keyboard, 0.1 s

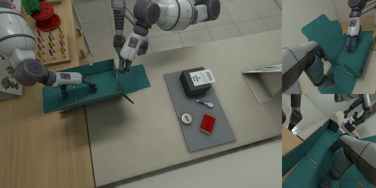R -283 792 361, 6 99 -12, 95 -2 32, 119, tips 23 -13 151, 30 123 155, 6 130 154. L -43 683 445, -13 99 -8, 32 11 94, 29, tips 23 -23 143, 24 -91 140, 9 -54 92. Base. Camera 1633, 4 92 40, 100 -4 0

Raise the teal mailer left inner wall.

R> x15 L> d11 w3 k1 e4 x9 thumb 1 -5 -2 index 1 5 -2 middle 0 1 -2
